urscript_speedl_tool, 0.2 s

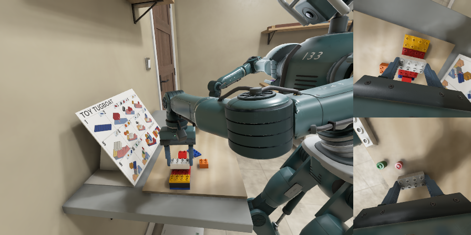R 195 372 960, -1 100 0, -96 -1 26, 63. L -13 331 511, 0 100 -1, -100 0 9, 63. Base. Camera 401, -2 32 95, 100 7 0

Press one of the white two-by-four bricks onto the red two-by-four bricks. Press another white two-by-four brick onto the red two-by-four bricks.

speedl(in_tool([0.000, 0.000, 0.000, 0.00, 0.00, 0.00]), a=5) # right
rq_move(136) # right
speedl(in_tool([0.001, 0.000, 0.011, 0.01, -0.04, 0.04]), a=5) # left
rq_move(136) # left
set_base([0.000, 0.000, 0.00])
